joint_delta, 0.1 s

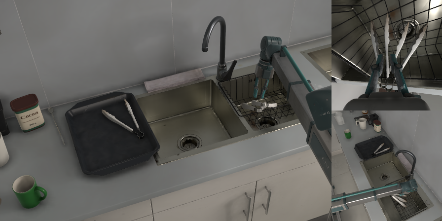R joints 11 90 194 183 14 -105 11, 823 -89 171, -22 28 -93, -36 -91 -19, 18. Torso joints 582. Camera -420 678 1398, 71 -19 -67, -31 -95 -6

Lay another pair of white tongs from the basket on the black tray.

R497485498498500516499500
